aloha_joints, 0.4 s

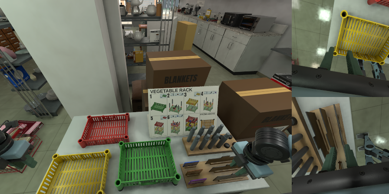R joints 90 89 -101 131 69 -68 136, 289 -405 116, 0 0 -100, -100 1 0, 22. L joints 99 79 -91 120 -96 82 -141, 379 397 194, -1 0 -100, -3 -100 0, 32. Torso joints 466. Base. Head -7 40. Camera 159 -11 654, 76 -10 -64, -13 -99 0
[1.729, 1.382, -1.586, 2.086, -1.683, 1.436, -2.463, 0.29, 1.569, 1.559, -1.760, 2.283, 1.205, -1.190, 2.376, 0.20, 0.466, 0.000, 0.000, 0.000, -0.127, 0.697]

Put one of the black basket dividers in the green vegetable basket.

[1.729, 1.382, -1.586, 2.086, -1.683, 1.436, -2.463, 0.29, 1.552, 1.553, -1.770, 2.267, 1.191, -1.170, 2.384, 0.20, 0.466, 0.000, 0.000, 0.000, -0.127, 0.697]
